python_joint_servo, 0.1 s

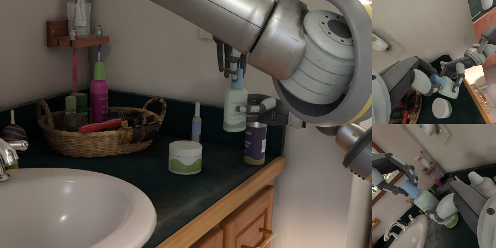R joints 17 10 -22 126 -139 35 -118, 528 44 1017, 14 99 -2, 99 -14 6, 23, tips 13 19 105, 18 55 106, 3 55 105, -11 55 102, -24 53 92. L joints 142 46 -120 124 91 -36 32, 526 51 1084, 0 -8 -100, -65 76 -6, 14, tips 12 -26 104, 19 -54 105, 4 -51 105, -11 -47 102, -23 -49 92. Torso joints 215. Camera -510 802 1318, 82 -50 -26, -51 -86 4
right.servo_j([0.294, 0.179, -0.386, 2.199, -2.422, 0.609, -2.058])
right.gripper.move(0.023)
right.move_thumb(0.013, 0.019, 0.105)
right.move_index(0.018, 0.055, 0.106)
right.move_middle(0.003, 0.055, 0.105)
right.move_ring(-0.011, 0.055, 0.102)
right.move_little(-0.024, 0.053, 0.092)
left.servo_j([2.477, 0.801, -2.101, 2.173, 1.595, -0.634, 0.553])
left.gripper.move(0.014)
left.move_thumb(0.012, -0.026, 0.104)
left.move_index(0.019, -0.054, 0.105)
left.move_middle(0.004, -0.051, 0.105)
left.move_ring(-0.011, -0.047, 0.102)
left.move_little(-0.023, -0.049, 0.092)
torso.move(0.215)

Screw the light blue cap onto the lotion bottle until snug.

right.servo_j([0.301, 0.191, -0.389, 2.198, -2.403, 0.607, -2.060])
right.gripper.move(0.008)
right.move_thumb(0.013, 0.046, 0.096)
right.move_index(0.017, 0.040, 0.101)
right.move_middle(0.004, 0.048, 0.103)
right.move_ring(-0.010, 0.051, 0.101)
right.move_little(-0.023, 0.052, 0.092)
left.servo_j([2.263, 0.851, -1.877, 2.066, 1.891, -0.748, -0.040])
left.gripper.move(0.000)
left.move_thumb(0.015, -0.047, 0.096)
left.move_index(0.017, -0.040, 0.100)
left.move_middle(0.003, -0.045, 0.102)
left.move_ring(-0.010, -0.047, 0.102)
